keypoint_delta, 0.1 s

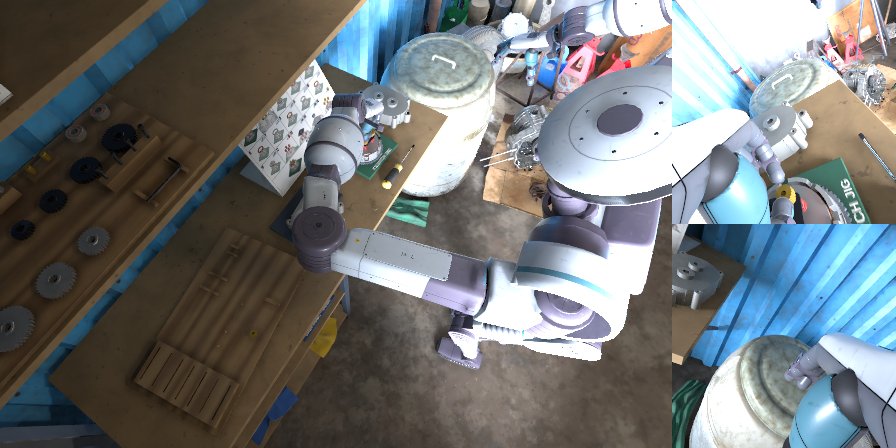R 560 1033 1072, 0 100 0, -68 0 73, 119, tips 21 -14 152, 30 130 154, 6 130 155. L 63 1083 867, 0 100 0, -45 0 -90, 8, tips 24 -38 134, 26 -79 136, 9 -54 92. Base. Camera 1185, -5 90 43, 100 5 0

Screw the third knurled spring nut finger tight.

R500500500500500500500500500t500500500 L500499498507501496495501510t500500500i500501500m500500499
